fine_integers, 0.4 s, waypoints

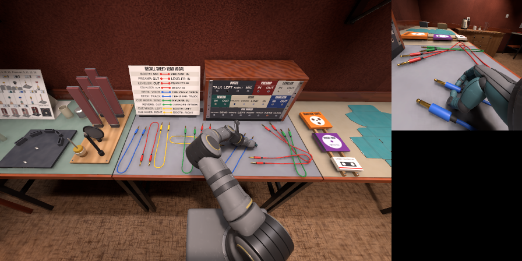R 545 -154 -2, 51 -36 -78, -58 -82 0, 4, tips 15 26 91, 15 49 92, 5 37 62. Base. Head 0 49. Camera 17 159 710, 66 0 -75, 0 -100 0
54456,-15354,-158,26563,-8399,9336,388,1532,2632,9050,1523,4903,9156,536,3659,6220,0,0,0,-14,8515

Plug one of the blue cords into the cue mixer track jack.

54544,-15239,-470,26588,-8392,9344,37,1558,3747,8563,1749,3888,8613,540,3674,5783,-3,-10,2,-11,8514
